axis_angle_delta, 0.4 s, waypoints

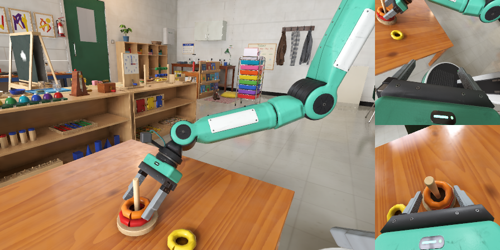R 663 -232 582, 61 38 -70, 53 -85 -1, 82. L 357 65 752, -9 -79 -60, -96 -9 26, 110. Camera 636 231 931, -19 -94 -30, -98 19 3

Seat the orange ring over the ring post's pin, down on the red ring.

right position: -0.2 -0.2 0.2; rotation: -0.98 0.00 -0.17 0.1; gripper: 9.5
left position: 0.0 0.0 0.0
